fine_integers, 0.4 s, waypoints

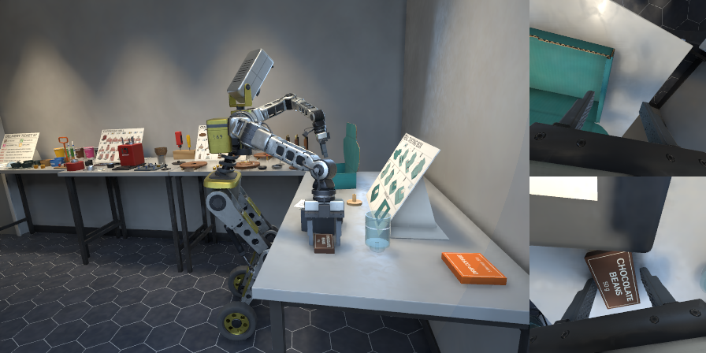R 339 -724 14, -3 -16 -99, 99 -12 -1, 67. L 464 112 127, 18 0 -98, 0 100 0, 70. Base. Camera 221 -1571 418, -5 97 -23, 100 4 -6
33929,-72366,1422,22665,20104,-1967,6675,46398,11195,12654,46,29622,8,7019,0,0,0

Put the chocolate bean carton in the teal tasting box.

33946,-72363,2227,22660,20102,-1957,4495,46406,11192,12654,48,29622,9,7019,-1,-2,-1
